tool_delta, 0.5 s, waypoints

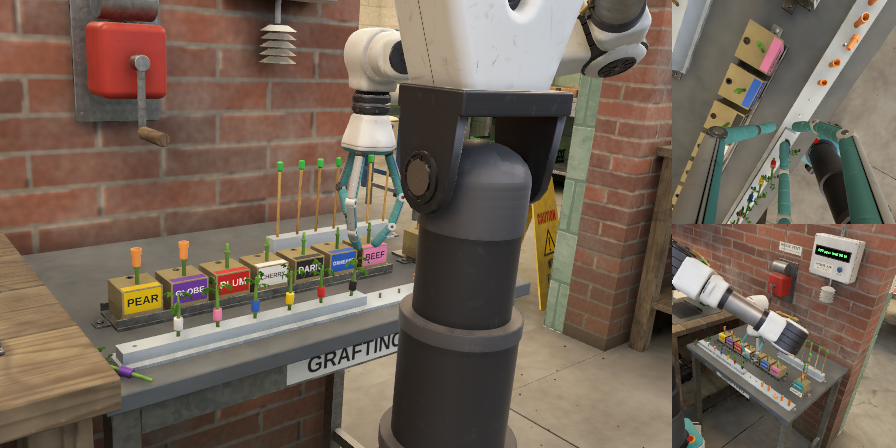R 58 300 1004, 0 100 0, 60 0 -80, 28, tips 0 -21 199, 18 11 200, -17 10 199. Camera 401, 1 27 96, 100 -5 0

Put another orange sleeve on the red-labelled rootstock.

R604529543500500500499t500500500i501500499m500500500
